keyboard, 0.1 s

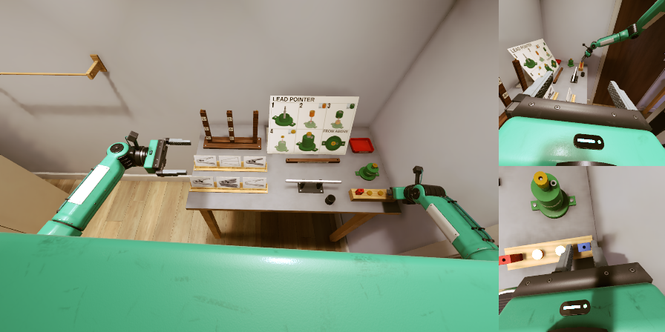R 647 838 404, 13 86 49, 99 -14 -2, 36. L -221 582 410, 100 7 3, 3 6 -100, 110. Base. Camera 912, 0 84 54, 100 0 0

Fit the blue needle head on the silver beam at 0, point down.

-
